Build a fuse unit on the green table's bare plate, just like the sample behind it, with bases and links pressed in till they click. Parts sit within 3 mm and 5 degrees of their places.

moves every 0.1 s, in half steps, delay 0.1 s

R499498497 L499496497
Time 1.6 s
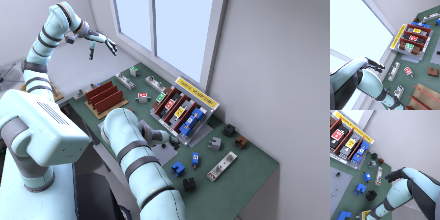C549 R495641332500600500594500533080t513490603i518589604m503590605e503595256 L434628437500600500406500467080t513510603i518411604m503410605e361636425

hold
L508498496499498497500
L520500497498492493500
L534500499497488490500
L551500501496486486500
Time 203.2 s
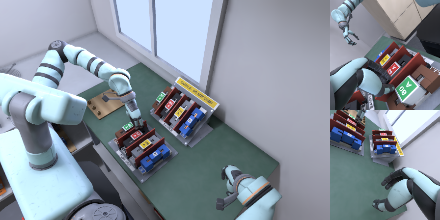C549 R547663314500600500500500600037t512514604i518564605m503565605e511619229 L467677385501600495437505577018t513477605i518446605m503445606e388622437

L480444563506500502500
L472452585508500503500
L467466586506500502500
L468474578
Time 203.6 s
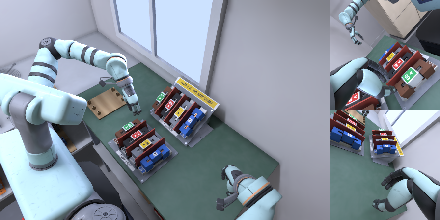C549 R547663314500600500500500600037t512514604i518564605m503565605e511619229 L462665402500600499436500577020t513477605i518445605m503444606e378619437

L473482563
L480488544501500498500
L488492523
hold
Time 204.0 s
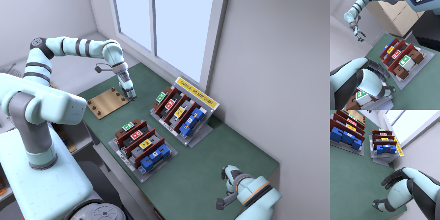C549 R547663314500600500500500600037t512514604i518564605m503565605e511619229 L458663412501600499436501577020t513477605i518445605m503444606e372620436

hold
hold
hold
hold
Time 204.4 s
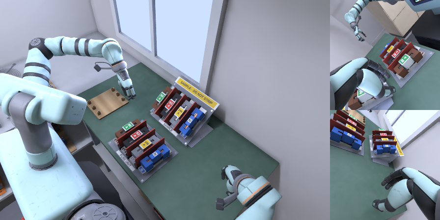C549 R547663314500600500500500600037t512514604i518564605m503565605e511619229 L458663412500600500436501577020t513477605i518445605m503444606e372620436

hold
hold
hold
hold
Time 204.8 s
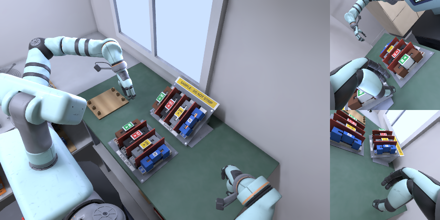C549 R547663314500600500500500600037t512514604i518564605m503565605e511619229 L458663412500600500436501577020t513477605i518445605m503444606e372620436

hold
L498498499
hold
hold
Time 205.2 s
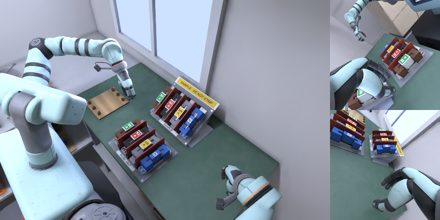C549 R547663314500600500500500600037t512514604i518564605m503565605e511619229 L458663412500600500436501577020t513477605i518445605m503444606e372620436

hold
hold
hold
hold
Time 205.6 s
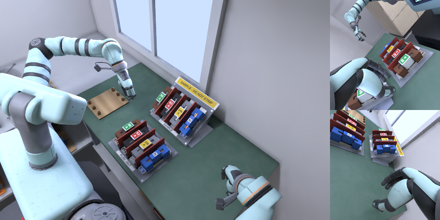C549 R547663314500600500500500600037t512514604i518564605m503565605e511619229 L458663412500600500436501577020t513477605i518445605m503444606e372620436

done
